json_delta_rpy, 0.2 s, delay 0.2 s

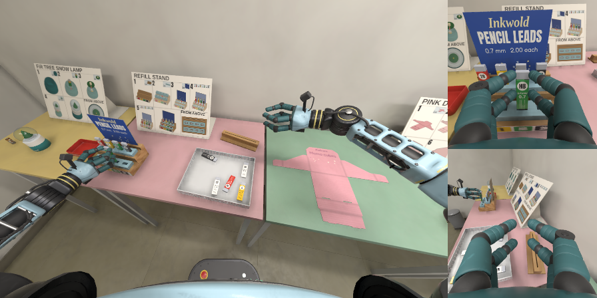R 575 -157 249, 43 86 -26, 90 -43 5, 16, tips 19 -16 131, 19 16 131, -19 16 132, -19 -16 131. L 506 478 115, 96 -23 -18, -24 -97 -4, 18, tips 19 17 131, 19 -17 131, -19 -17 131, -19 17 131. Base. Head 1 49. Camera 130 2 584, 65 1 -76, 1 -100 0

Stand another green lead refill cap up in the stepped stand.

{"left": {"position": {"x": 2.0, "y": 0.4, "z": -4.0}, "rotation": {"roll": 0.5, "pitch": 0.0, "yaw": -0.1}, "grip": 0.02}}
